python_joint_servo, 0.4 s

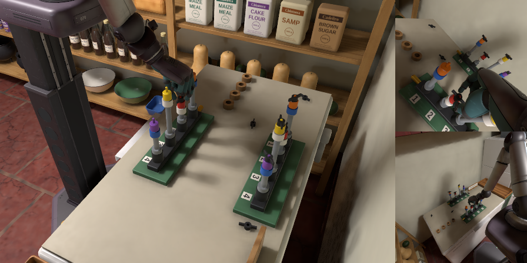R joints 36 54 25 129 -11 -30 -33, 439 0 169, 3 1 -100, 95 32 3, 11, tips 15 29 124, 16 66 125, 7 45 63, -10 43 56, -22 42 51. Torso joints 932. Base. Camera 870 -681 739, -36 66 -66, 88 48 0
arm.servo_j([0.626, 0.949, 0.438, 2.251, -0.200, -0.527, -0.577])
arm.gripper.move(0.011)
arm.move_thumb(0.015, 0.029, 0.124)
arm.move_index(0.016, 0.066, 0.125)
arm.move_middle(0.007, 0.045, 0.063)
arm.move_ring(-0.010, 0.043, 0.056)
arm.move_little(-0.022, 0.042, 0.051)
torso.move(0.932)
base.move(0.000, 0.000, 0.000)

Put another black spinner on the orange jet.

arm.servo_j([0.624, 0.862, 0.472, 2.266, -0.175, -0.468, -0.551])
arm.gripper.move(0.014)
arm.move_thumb(0.015, 0.027, 0.124)
arm.move_index(0.015, 0.068, 0.125)
arm.move_middle(0.007, 0.042, 0.072)
arm.move_ring(-0.010, 0.040, 0.065)
arm.move_little(-0.021, 0.039, 0.058)
